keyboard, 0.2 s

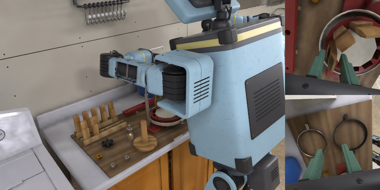R 355 420 1377, 0 100 -1, 63 -1 -77, 38. L 41 546 1161, 0 100 1, 62 1 -78, 30. Base. Camera 679, -3 42 91, 100 8 0

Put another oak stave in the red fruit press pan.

L> a2 r22 s2 q6 z4
